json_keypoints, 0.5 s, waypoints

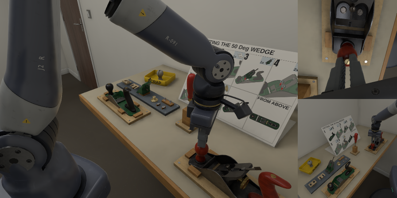R 305 -326 96, 0 0 -100, -99 10 0, 11. Base. Camera -90 -360 464, 77 37 -51, 40 -92 -7
{"arm": {"points": [305.2, -326.0, 215.6, 320.7, -327.3, 95.7, 290.2, -324.2, 95.6]}, "base": [0.0, 0.0, 0.000]}

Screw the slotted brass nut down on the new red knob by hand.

{"arm": {"points": [304.1, -325.6, 215.3, 318.5, -327.2, 95.4, 291.1, -324.0, 95.2]}}
